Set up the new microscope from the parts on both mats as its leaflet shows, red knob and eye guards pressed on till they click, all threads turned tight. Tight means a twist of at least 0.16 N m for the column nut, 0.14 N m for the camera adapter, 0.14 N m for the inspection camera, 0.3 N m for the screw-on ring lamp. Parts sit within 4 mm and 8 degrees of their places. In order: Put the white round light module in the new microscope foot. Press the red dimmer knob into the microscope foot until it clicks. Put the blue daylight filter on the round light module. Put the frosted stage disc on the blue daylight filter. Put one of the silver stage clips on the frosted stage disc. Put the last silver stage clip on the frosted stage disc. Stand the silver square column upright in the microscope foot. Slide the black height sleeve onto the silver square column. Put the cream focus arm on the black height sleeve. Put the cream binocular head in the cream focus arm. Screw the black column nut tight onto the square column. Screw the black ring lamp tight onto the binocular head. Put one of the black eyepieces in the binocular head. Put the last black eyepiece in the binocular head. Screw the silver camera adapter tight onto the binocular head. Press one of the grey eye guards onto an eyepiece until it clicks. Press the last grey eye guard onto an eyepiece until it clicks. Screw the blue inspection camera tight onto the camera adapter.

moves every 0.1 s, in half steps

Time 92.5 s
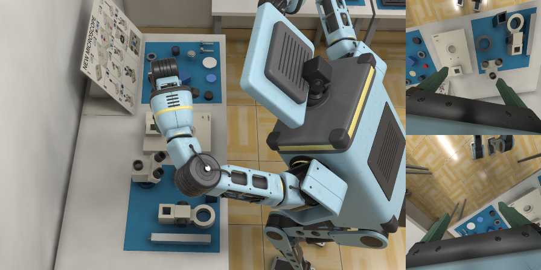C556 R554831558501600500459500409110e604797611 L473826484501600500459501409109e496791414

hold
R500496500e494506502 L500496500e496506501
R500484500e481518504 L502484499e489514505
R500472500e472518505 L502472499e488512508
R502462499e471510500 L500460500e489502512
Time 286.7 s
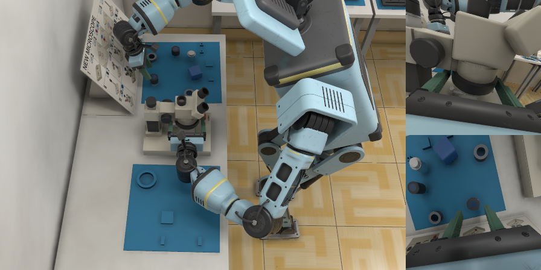C556 R449876573531595500498501400049e498803607 L487867513506508599600502493098e544850408

L508498502497572499500
L506498501497558499500
L504500502497540499496
L503502501498520501500
L501502502500506500496
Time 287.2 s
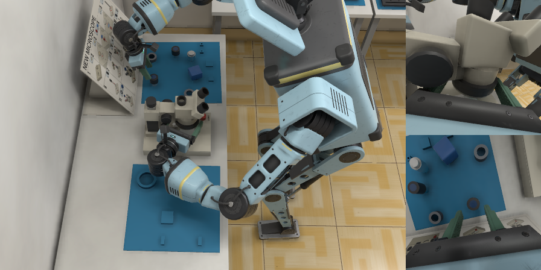C556 R449876573531595500498500400049e498803607 L488867513544509589590502456090e526847421

hold
L500500500500500500496
hold
L500500500498500501496
hold
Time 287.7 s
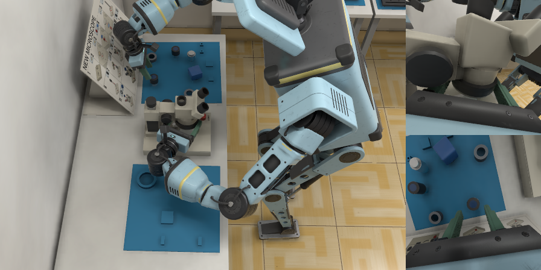C556 R449876573531595500498500400049e498803607 L488867513544510589590502456085e526847421

L500500500500500500496
hold
L498500501500494500500
L498500501500478500500
L496502501503460501500
L494502499503444501500e576508441
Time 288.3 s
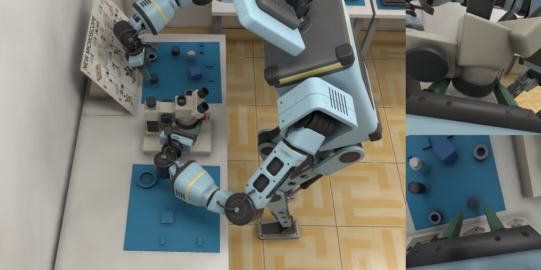C556 R449876573531595500498500400049e498803607 L488867513529509595596502471084e533849416

L493502497502432499500
L493504497502428499500
L494504495500430500500
L495506493500434500500
L495506493502436499500
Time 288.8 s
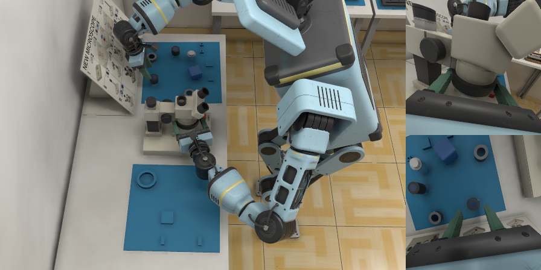C556 R449876573531595500498500400049e498803607 L486866513464507593593502536084e554851404

L497504492502438499500
L497504492502440499500e530526519
L498506494502436499500e542550547
L500506493502432499500
L500506493502430499500
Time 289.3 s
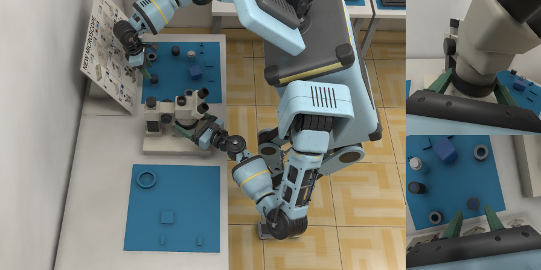C556 R449876573531595500498500400049e498802607 L484866512416505555555501584084e565861414

L501506494502430499500
L503506493502428499500
L503506493503428498500
L504506495502428496500
L504506495502430496500e510516646
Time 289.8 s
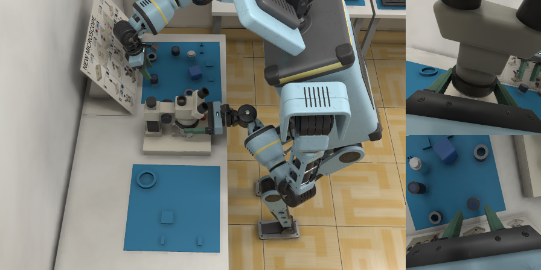C556 R449876573531595500498500400049e498803607 L484866510401505484484499599084e578876459

L508504497503438498500
L506504498503452498500
L504504499501470497500
L503502498501484497496
hold
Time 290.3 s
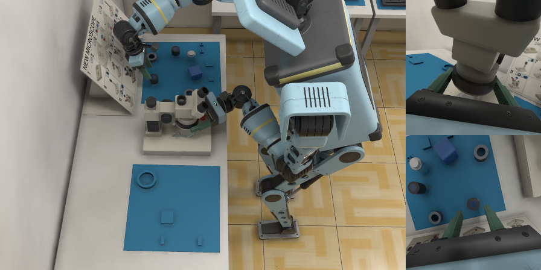C556 R449876573531595500498500400049e498803607 L485867510409506458458498591087e577876471

hold
L499502498500494500500
hold
hold
L499502498500496500515
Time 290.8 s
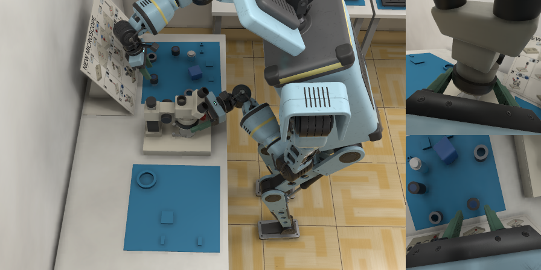C556 R449876573531595500498500400049e498803607 L485867510410506457457498590087e577876472

hold
hold
hold
hold
hold
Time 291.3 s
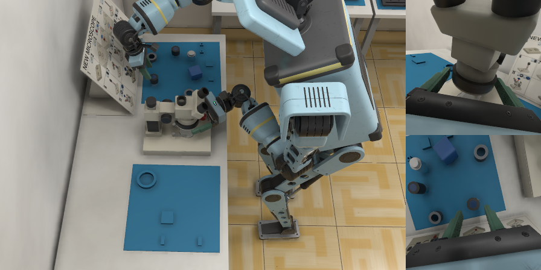C556 R449876573531595500498500400049e498803607 L484867509411506456455498589102e577876472

R500484500500498500500 L500500500500516500508
R501462494500498500497 L498500501500534500500
R502434482499494503500 L498502501500552500500
R506414467501488504500 L498502504500568500500e497492357
R507404447500482507500 L501502504500576500500
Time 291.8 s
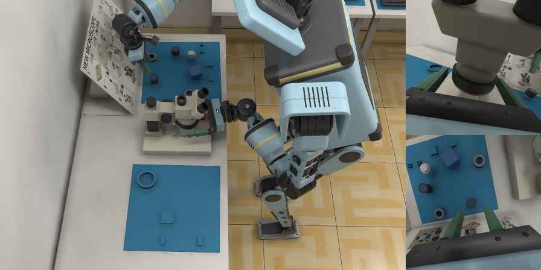C556 R450860568528596502505501400046e497792608 L484867510400506499499498600109e577874441

R509408428500476510500 L501502504500576500500
R512420414499472513500 L498500504500576500500
R513428409497470514500 L499500503501576502500
R514440406496468512500 L499500503501574502500
R514450406496468512500 L499498503500570500500e442428411
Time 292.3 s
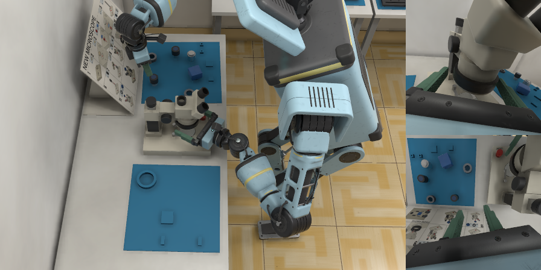C556 R452841546516598506530501404046e496783599 L485867512420505559559498581109e566860412

R513460409496470512500e499470442 L501498502500566500500
R512470414493472512500 L503502501500560500500
R513476416493472512500 L502504496498558501500
R513490419492474510500 L507502478497558499500e476486492
R510502418492474510500 L510500457498558501500e465476485
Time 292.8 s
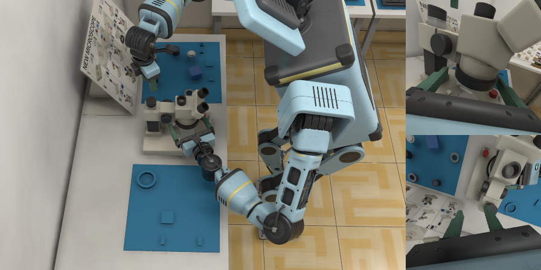C556 R456833519503600503556501417046e496778581 L486867509471506595596498529109e557852404

R508514437496480508500 L507500435498556501500
R507524464496488505500 L499498409498550501500
R503524486 L490478400498542501500
L482450410498532501500
L480422431497524502500
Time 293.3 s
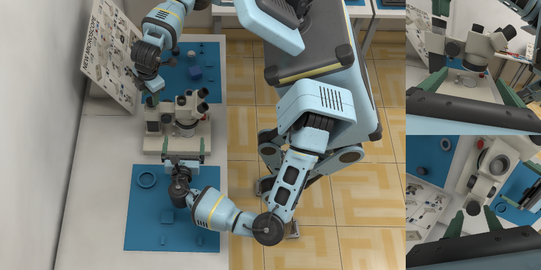C556 R456838512499600501563501422046e496780578 L485862487508507599600499492109e548844400

L483402454498518501500
L488388475500512500500
L492384491500508500500e476454482
R500500500 L494386499
L497392499500504500500
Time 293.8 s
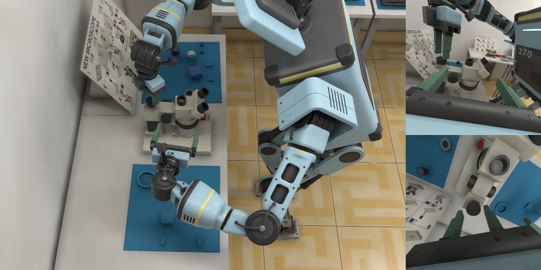C556 R456838512499600501563501422046e496780578 L481832480518508598598500482109e541832395

L497412499
L497440499
L500468500
L500488500
L500498500
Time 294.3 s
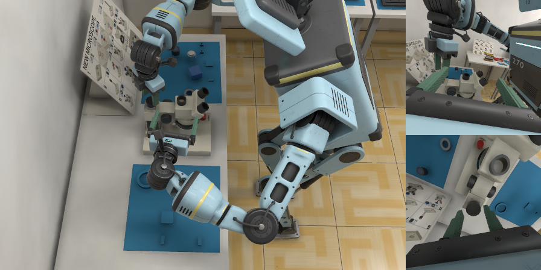C556 R456838512499600501563501422046e496780578 L481818480519509598598500481109e538827394

hold
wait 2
R500510500
R500520500
R500526500
R498522501
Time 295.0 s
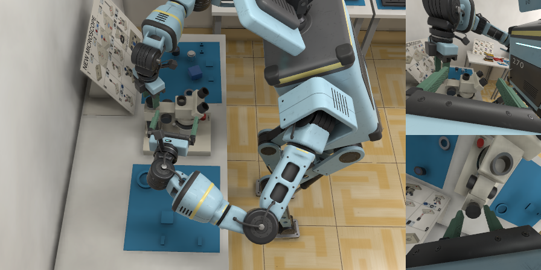C556 R456842512499600501563501422046e495783578 L481818480519508598598500481109e538827394

R498514501
hold
hold
R502500499500500500494
hold
